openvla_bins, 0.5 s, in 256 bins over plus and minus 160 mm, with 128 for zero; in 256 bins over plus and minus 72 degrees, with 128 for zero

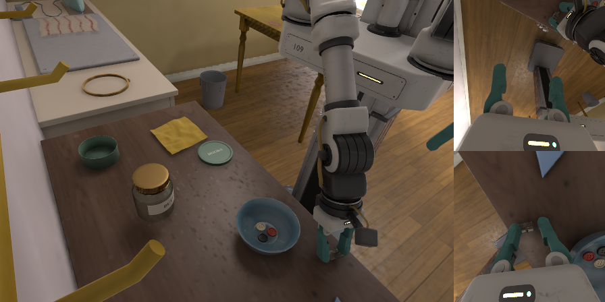R 198 182 509, 4 93 38, -94 16 -30, 28. L 338 10 384, -8 75 66, -66 -53 53, 72. Camera 479, 8 -75 -66

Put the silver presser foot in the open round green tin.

128 128 128 128 128 128 1 128 128 128 128 128 128 255
